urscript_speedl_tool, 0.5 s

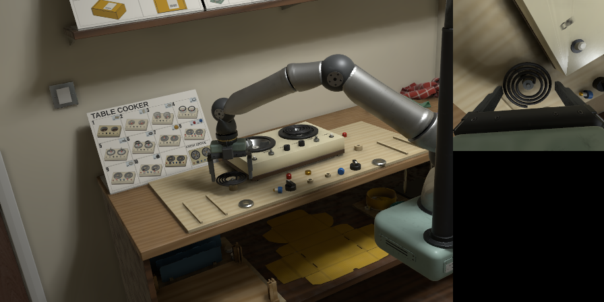R -54 629 1391, 0 100 0, 100 0 -8, 110. Base. Camera 690, -4 36 93, 99 11 0

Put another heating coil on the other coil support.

speedl(in_tool([0.000, 0.000, -0.025, 0.00, 0.00, 0.00]), a=5)
rq_move(27)
set_base([0.000, 0.000, 0.000])
